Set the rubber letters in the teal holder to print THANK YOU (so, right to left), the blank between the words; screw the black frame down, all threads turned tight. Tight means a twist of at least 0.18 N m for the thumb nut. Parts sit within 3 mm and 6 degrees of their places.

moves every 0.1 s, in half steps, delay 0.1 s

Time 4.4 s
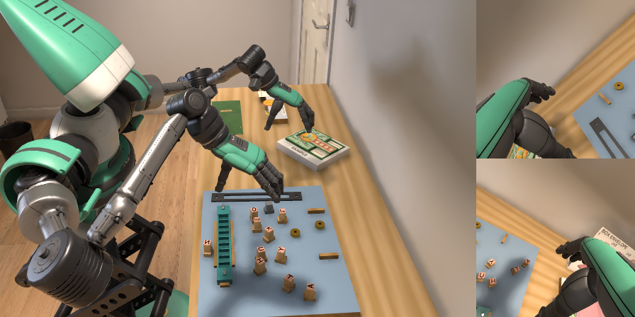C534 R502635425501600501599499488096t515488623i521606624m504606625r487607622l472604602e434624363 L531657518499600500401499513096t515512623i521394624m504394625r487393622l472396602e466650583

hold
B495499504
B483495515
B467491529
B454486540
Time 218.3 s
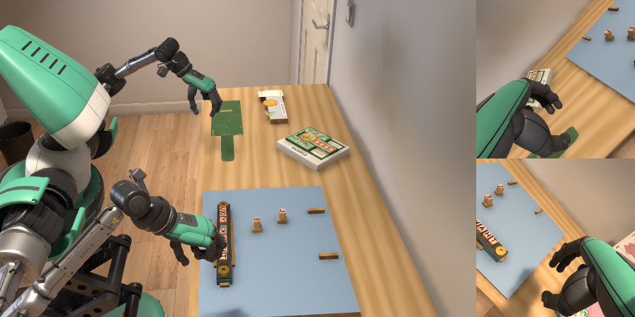C534 R475664405500600500596500529038t515521624i524573625m506573625r490540565l478539560e394654350 L469664560500600500402500522038t515480625i524427625m506427626r490460566l479461560e382655606

done
